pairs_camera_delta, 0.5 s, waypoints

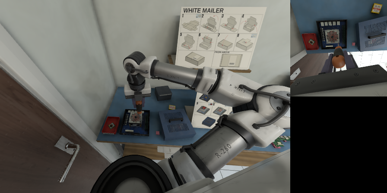R -32 42 495, 1 70 71, 99 -10 8, 31. Base. Head -16 45. Camera 620, 0 -71 -71

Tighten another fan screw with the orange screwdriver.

position x=+3 y=+3 z=+0 rotation rx=+0.7 ry=+47.7 rz=+47.9 grip=-10 | head pan=+0.1 tilt=+0.0
